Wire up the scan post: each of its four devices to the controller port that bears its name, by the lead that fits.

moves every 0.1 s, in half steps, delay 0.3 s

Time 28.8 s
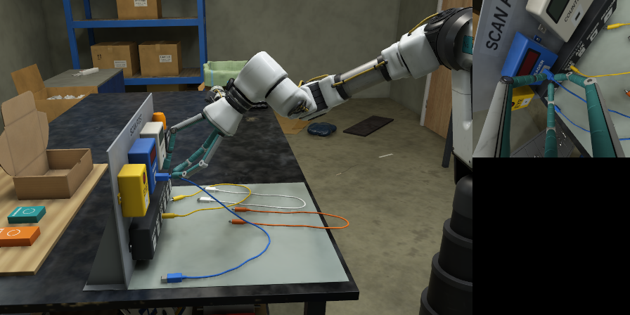C521 R464586461431572498572569505017t500482699i512507699m488506699e554566537

R556574414498496501500
R532584405498496501500
R515586399500496503500
R507588398500494503500
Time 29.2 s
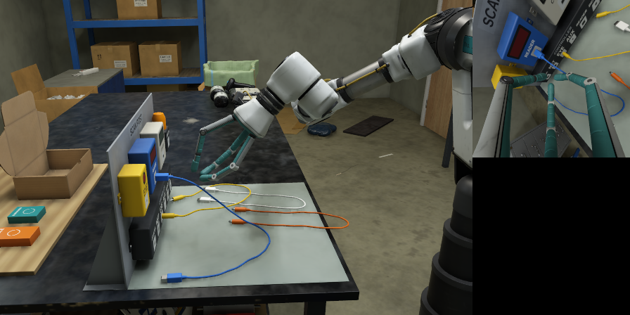C521 R481588455431572496572569506017t500482699i512507699m488506699e557571536

R496588404
R488588412498494501500
R481580437
R479568465
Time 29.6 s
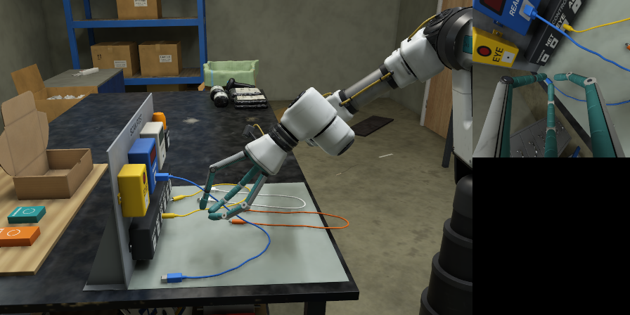C521 R485603438430571494571570507017t500482699i512507699m488506699e558579525

R485544486
hold
hold
hold
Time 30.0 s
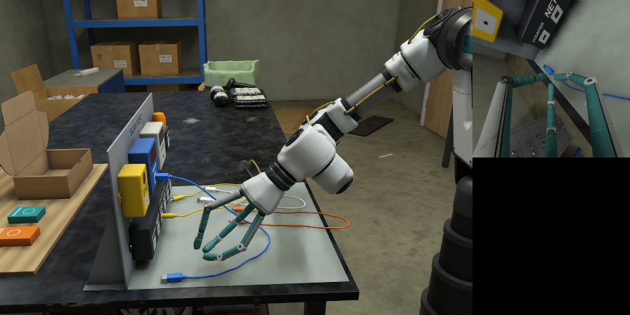C521 R481618425430571493570571508017t500482699i512507699m488506699e558583516

R488508497
R472518493
R460528492
R457532492
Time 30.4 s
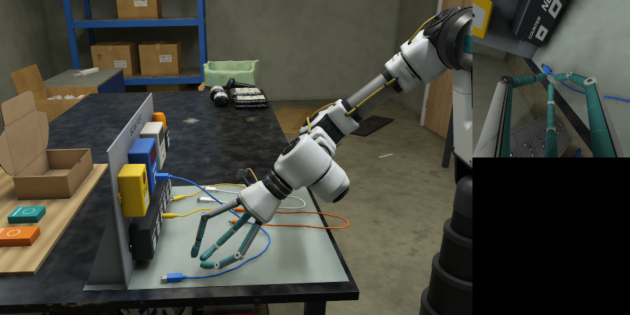C521 R480621425430571492570571508017t500482699i512507699m488506699e559584516

R464530492
R475526493498498501500
R486520495
R494516499
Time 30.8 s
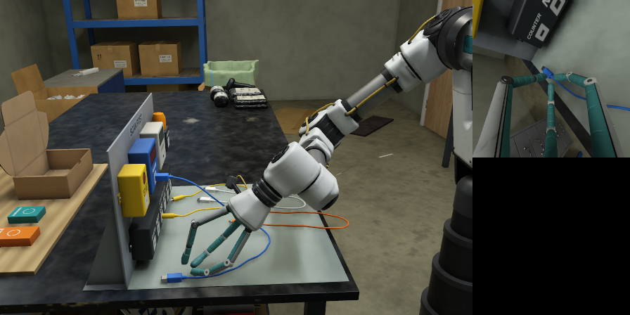C521 R474625424430571492570571508017t500482699i512507699m488506699e558583514

R499510498
Rm500501500
Ri500502501
Ri501504502m500504502
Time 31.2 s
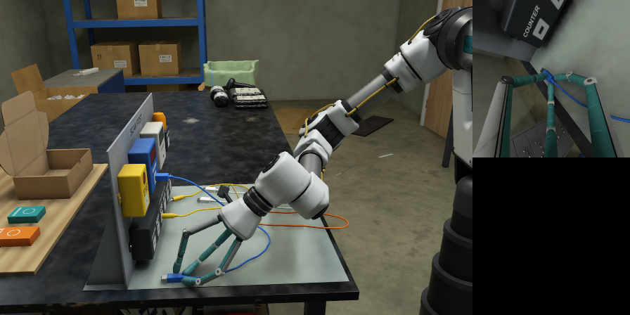C521 R471630424430571491570571508016t500482699i511506699m488506699e558584513

Ri501506502m499506502
Ri488499498m513498498
Ri482496495m518495495
Ri485496496m515495496
Ri487500497m513499497
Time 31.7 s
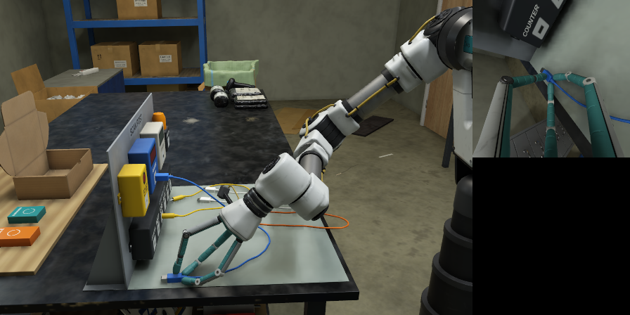C521 R471630423429570491570571508015t500482699i511505700m489505699e558584513

Ri488501497m513501497
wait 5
R504482499
R508460501
R518426507
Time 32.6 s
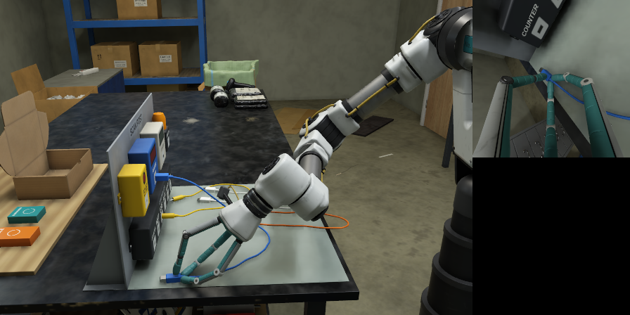C521 R471630423430570491570571508009t500482699i508503699m493503699e558584513

R528404514
R537388520500502500500
R541380525e485476521
R544378532502504499500e485474521
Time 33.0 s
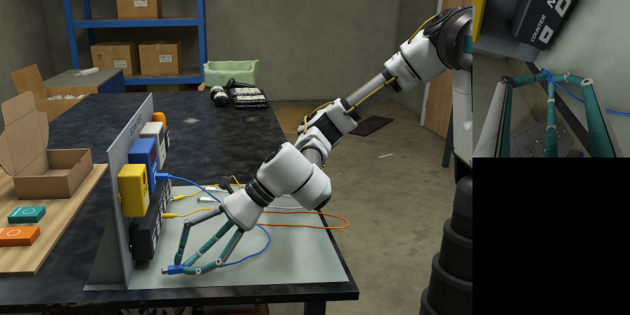C521 R472622424430570491570571508010t500482699i508504700m493505700e557582514

R542382541e486472525
R538392559
R532410581502504499500
R522436603
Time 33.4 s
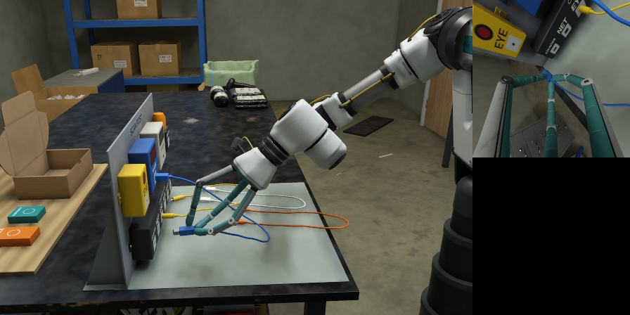C521 R479602430430571492570571507010t500482699i508504700m493505700e555578518

R512460618501504502500
R505480625501504502500
R499490627500504500500
R498494628502506499500e567484607
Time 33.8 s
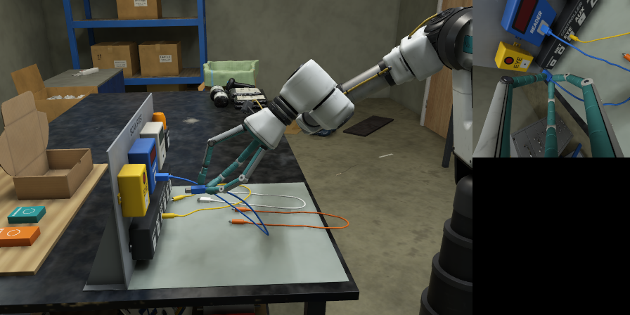C521 R484587445430571493570571506010t500482699i508504700m493505700e554573528

R496500630
R497508627502504499500
R490520624501504502500
R483542612501504502500
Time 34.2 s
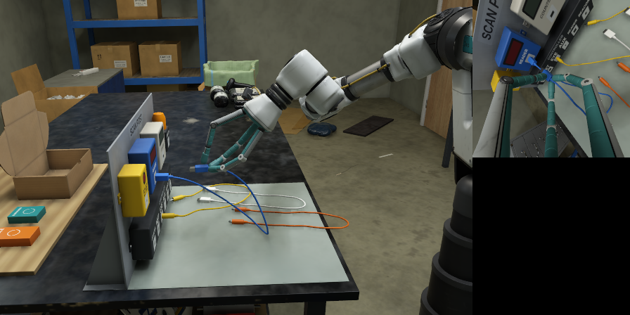C521 R484586468429571495571571505010t500482699i508504700m493505700e564570547

R475566598501504502500
R470590574500504500500
R466604555
R458608538
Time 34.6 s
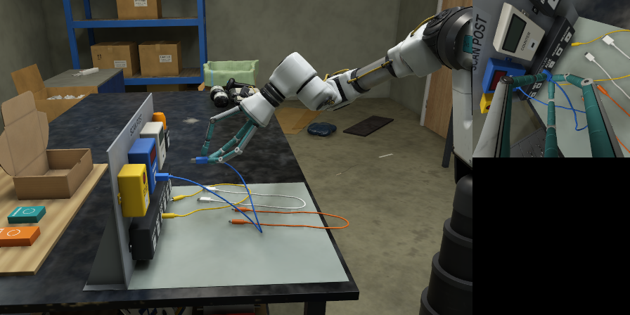C521 R482591490429571497570571503010t500482699i508504700m493505700e578566563

R454600529
R453578517
R459552508
R473526500
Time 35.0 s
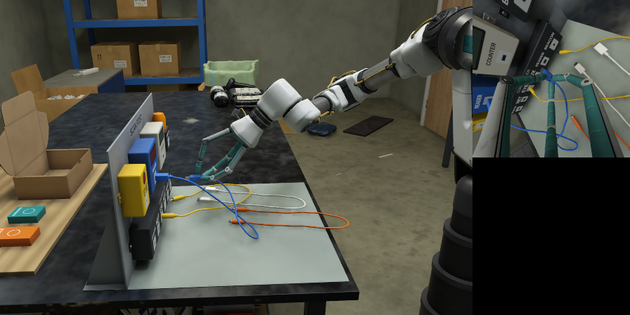C521 R475609500429571498571571502010t500482699i508504700m493505700e587568568

hold
hold
hold
R489498496505502504500
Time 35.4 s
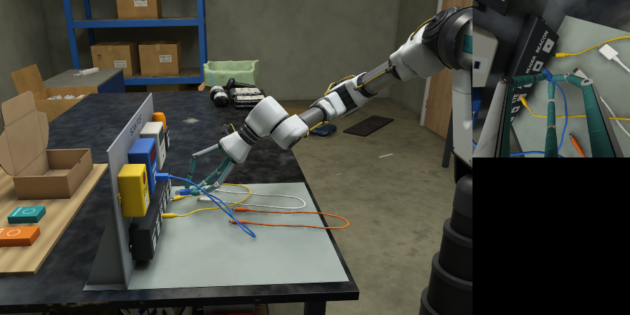C521 R468618502429571498571571502010t500482699i508504700m493505700e586571565

R480500493508502507500
R478500491
R485500493
R492500496
R493500498
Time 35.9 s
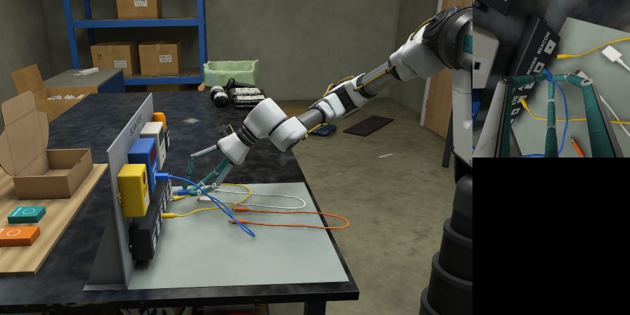C521 R466619501428570500569572503010t500482699i508504700m493505700e585572563

R493498498
R492496496
R493496498
hold
